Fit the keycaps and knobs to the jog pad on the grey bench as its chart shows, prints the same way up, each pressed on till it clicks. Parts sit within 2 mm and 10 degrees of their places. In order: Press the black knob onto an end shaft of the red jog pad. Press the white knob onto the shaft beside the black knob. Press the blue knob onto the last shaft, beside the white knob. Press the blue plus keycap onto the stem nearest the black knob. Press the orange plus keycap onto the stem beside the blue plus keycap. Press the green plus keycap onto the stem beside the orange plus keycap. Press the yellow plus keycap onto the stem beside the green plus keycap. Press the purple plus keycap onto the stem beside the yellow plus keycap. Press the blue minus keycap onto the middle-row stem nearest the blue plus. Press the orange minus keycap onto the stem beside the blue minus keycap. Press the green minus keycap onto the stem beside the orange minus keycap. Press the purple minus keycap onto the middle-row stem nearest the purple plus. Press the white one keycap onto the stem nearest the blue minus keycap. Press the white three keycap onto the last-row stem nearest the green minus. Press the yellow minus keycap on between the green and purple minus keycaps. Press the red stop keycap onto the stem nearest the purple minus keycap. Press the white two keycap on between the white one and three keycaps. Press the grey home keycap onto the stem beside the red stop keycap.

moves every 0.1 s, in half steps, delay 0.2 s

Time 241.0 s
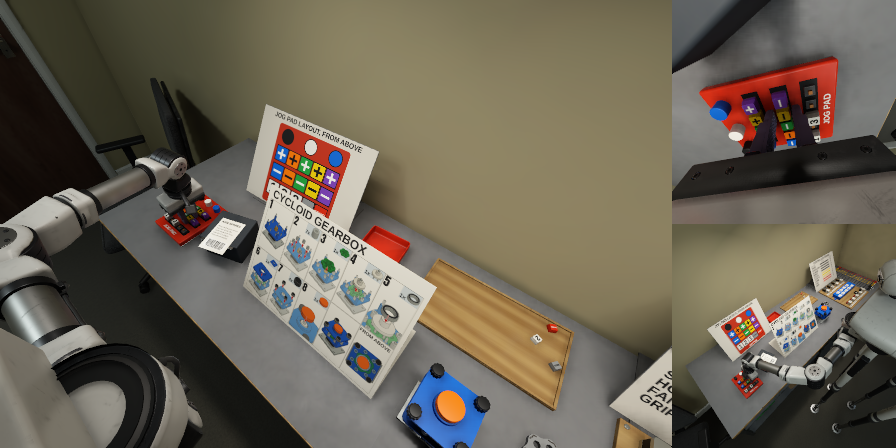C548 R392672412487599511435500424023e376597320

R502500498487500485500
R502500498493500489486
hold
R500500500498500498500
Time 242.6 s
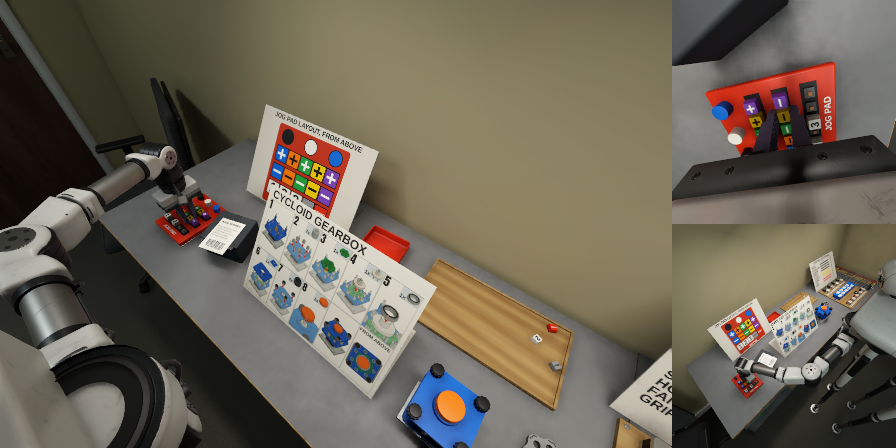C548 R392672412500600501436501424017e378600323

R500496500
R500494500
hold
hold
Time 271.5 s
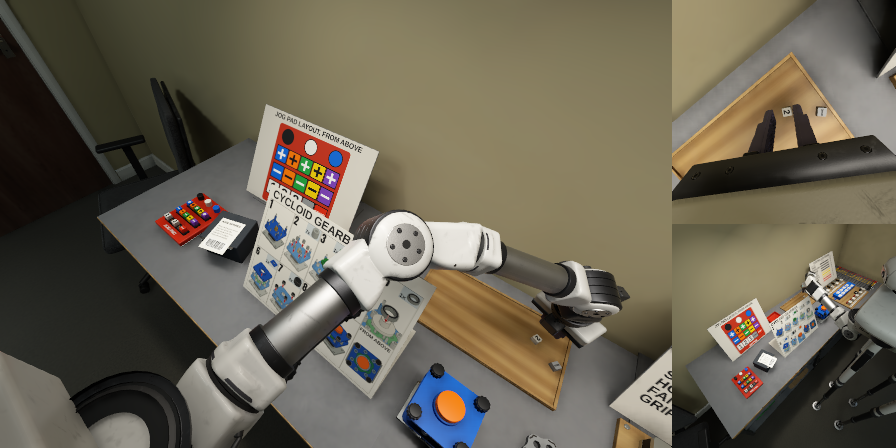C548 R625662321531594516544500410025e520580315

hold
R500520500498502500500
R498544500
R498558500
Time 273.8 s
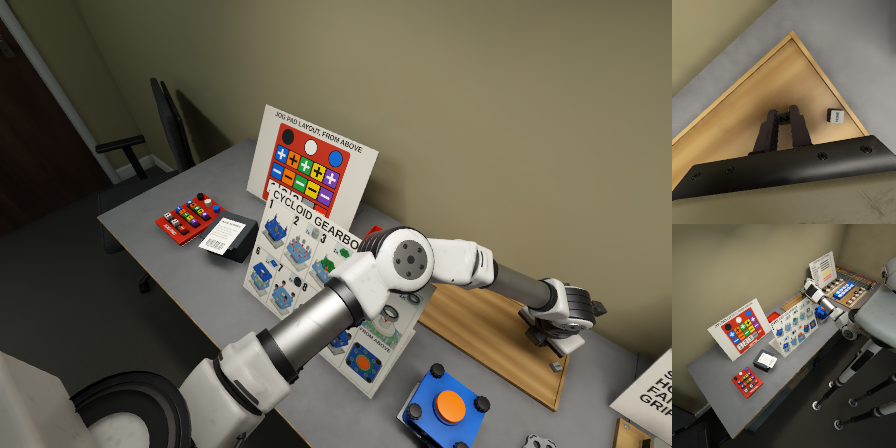C548 R625674321531594515543500410017e521585316

R417414556498492500500e409448565
R405428561498490500500e398460566
R396440566500486500500e393474564
R394446568500484502500e391488558
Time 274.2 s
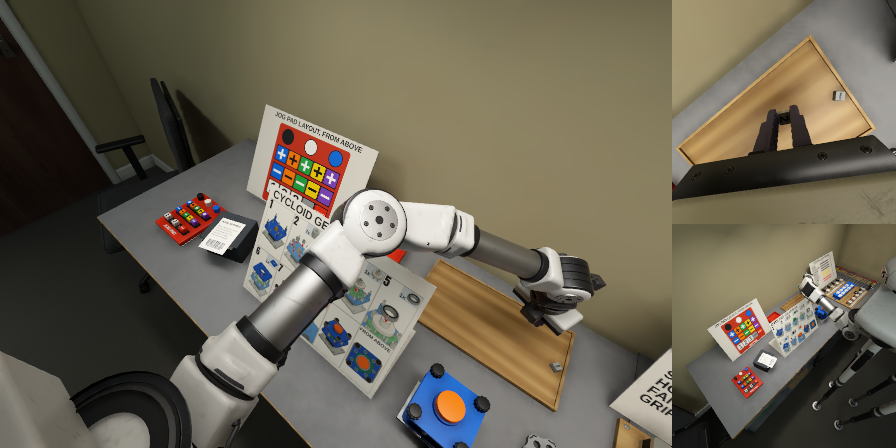C548 R611657330531594515547499412017e504575328

R394450572500482502500e390494549
R392454572500482502500e390502543
R390458570500480500500e391504535
R390460570500478500500e396502526
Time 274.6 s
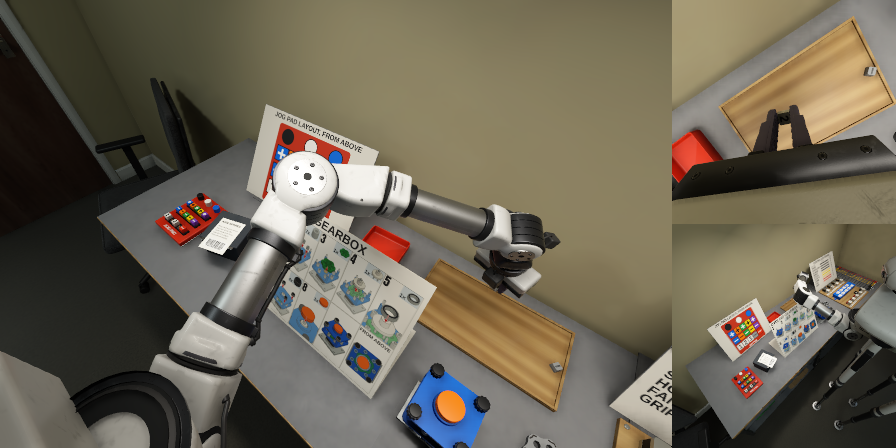C548 R589646344528594519557500418017e481573338

R392462572500476502500e400504518
R392464570500474502500e405494509
R392466570500474502500e407504505
R392464570500472500500e410508501
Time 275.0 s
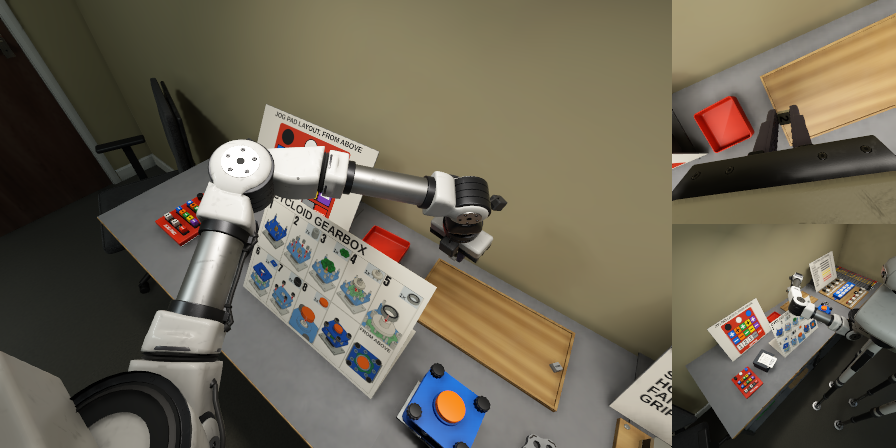C548 R567637358525594523569500428017e459573342

R392466570500472500500
R394464568500472500500
R394464566500472502500
R394464566500470502500e433508489
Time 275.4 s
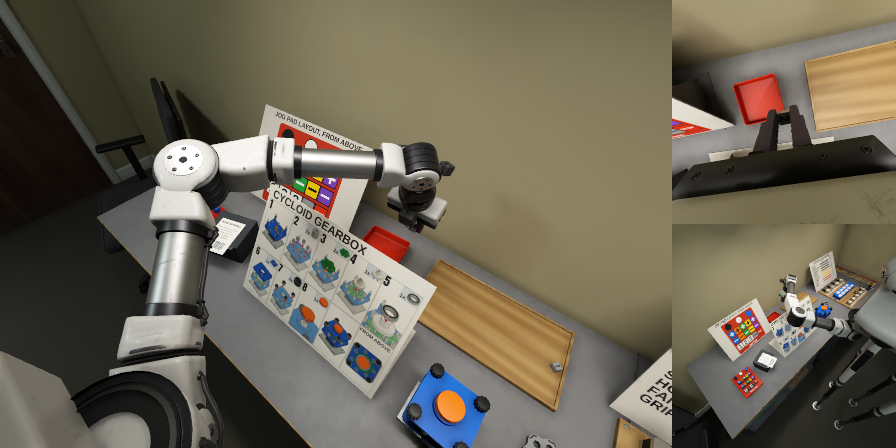C548 R544630373520594528582500443017e440572341

R394466566500468502500e439518491
R395468564500466500500e443502483
R395468562500466500500
R395470558500464500500
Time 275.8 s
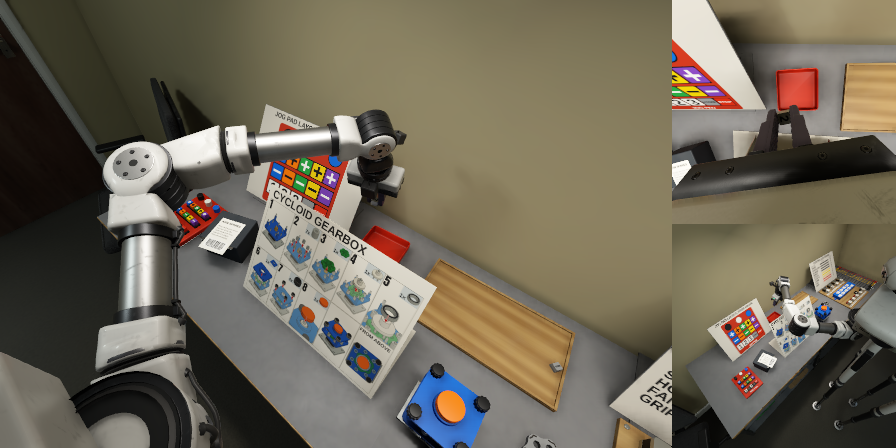C548 R522622387513594531593500463017e427573338

R393474558500462502500
R393478554500462502500
R390484547500462500500
R388492543500462500500e459520487
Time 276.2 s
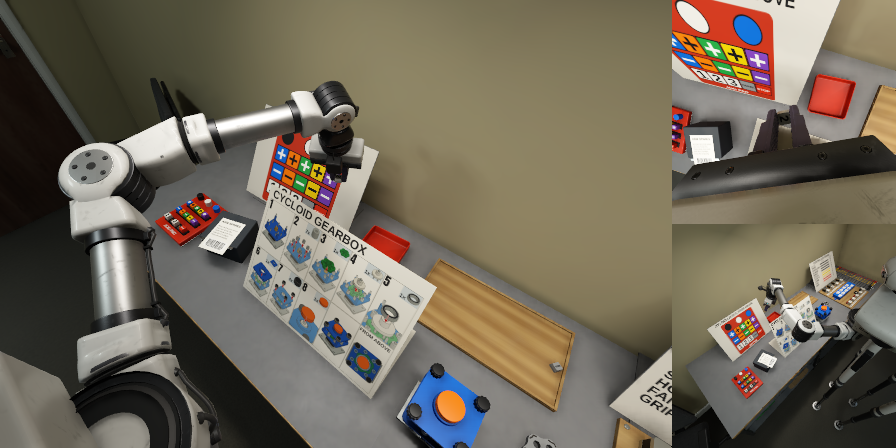C548 R499616400504594534599500489017e418570333

R385500539500460502500e459530489
R383510535500460502500
R382516527500462502500
R382524521500464500500
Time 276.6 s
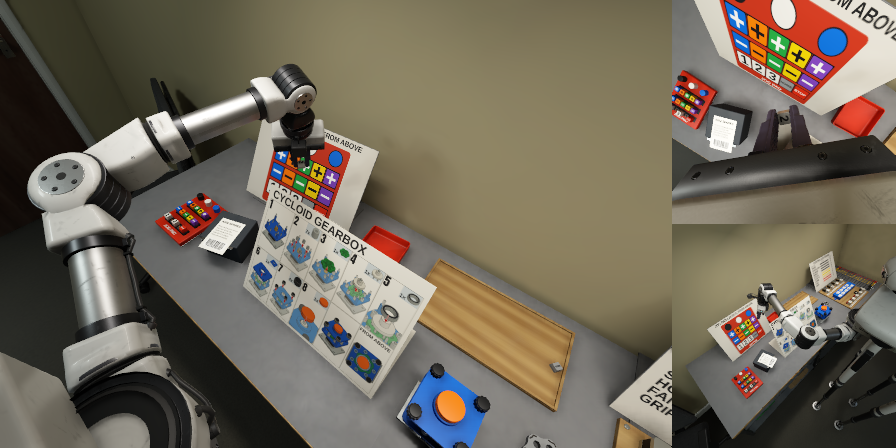C548 R475615409494594533599500517017e409573330

R380532517500466500500
R381538513500466500500
R381544509500468502500
R383546507500470502500
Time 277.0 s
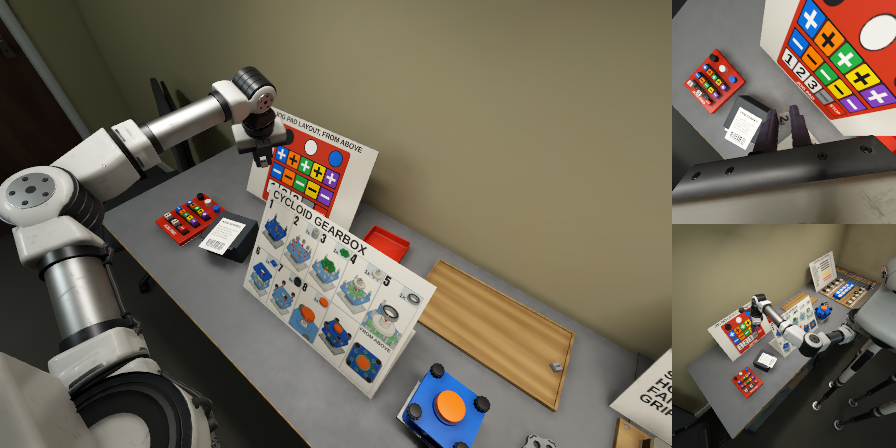C548 R450621413486594530591500542017e400576324

R383552505500472500500
R381556503500474500500
R382560499500478500500
R384562499500480500500
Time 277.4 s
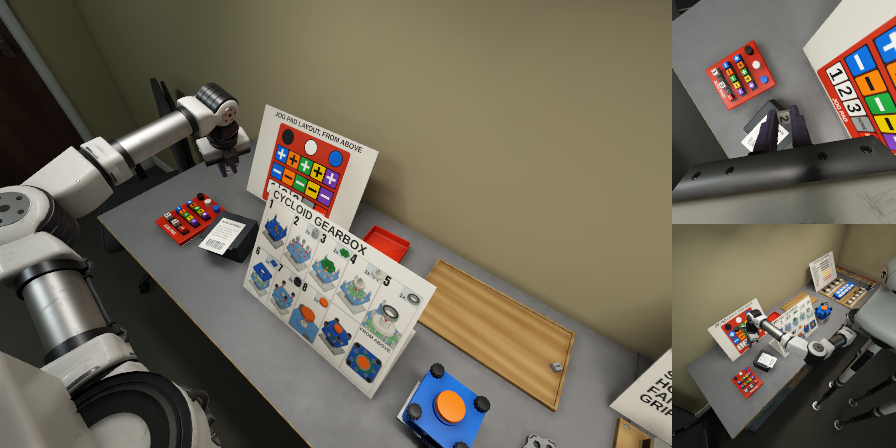C548 R425631414479594527579500561017e392581319

R384566497500482502500
R386568497502482502500
R394568496502486500500
R404568494500490500500
